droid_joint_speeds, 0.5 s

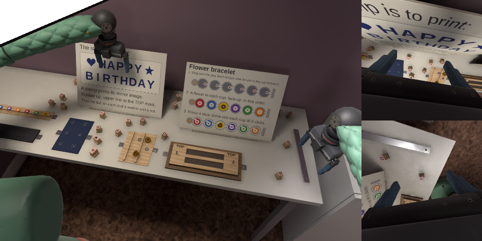R joints 76 87 -69 105 95 -96 77, 627 -648 958, 0 7 -100, -85 -52 -4, 110. L joints 100 41 -89 94 -83 96 -126, 827 184 1025, 0 0 -100, 0 -100 0, 110. Torso joints 557. Camera 58 -281 1724, 62 13 -78, 24 -97 3

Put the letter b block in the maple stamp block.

[0.24, -0.11, -0.22, -0.01, -0.02, -0.03, 0.14, 0.00, -0.03, 0.00, 0.03, 0.00, -0.02, 0.01, 0.00, 0.00, 0.005]
